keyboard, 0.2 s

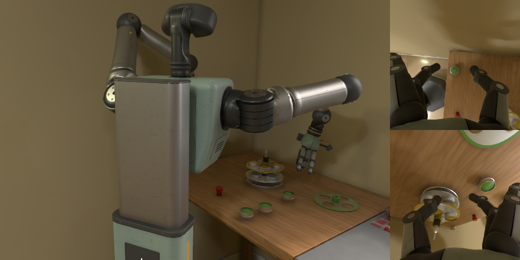R 470 456 1354, -30 95 6, -16 1 -99, 55, tips 0 -37 145, 23 101 131, 0 36 147, -23 96 135. L -108 283 1523, -29 87 40, 81 0 59, 59, tips 0 40 145, 23 -101 131, 0 -38 147, -23 -102 129. Base. Camera 582, 0 22 98, 100 -1 0

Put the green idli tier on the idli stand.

R> d31 f15 s28 q8 l5
